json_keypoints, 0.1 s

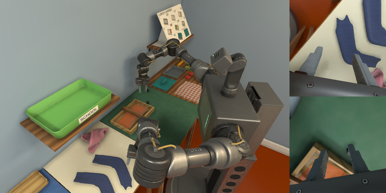R 529 -458 101, 1 2 -100, -90 -43 -2, 41. L 477 229 142, 24 2 -97, 97 7 24, 60. Base. Camera 357 739 991, 10 -78 -62, -99 -12 -1
{"right": {"points": [528.0, -460.4, 221.0, 556.8, -444.6, 101.6, 501.7, -471.2, 100.5]}, "left": {"points": [447.9, 227.2, 258.0, 516.0, 232.1, 151.4, 438.5, 226.4, 131.8]}, "base": [0.0, 0.0, 0.000]}

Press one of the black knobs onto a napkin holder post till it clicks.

{"right": {"points": [515.9, -516.2, 220.8, 547.3, -507.2, 101.2, 487.4, -523.5, 100.4]}, "left": {"points": [448.1, 227.7, 257.6, 516.1, 232.6, 151.1, 438.6, 226.9, 131.5]}}
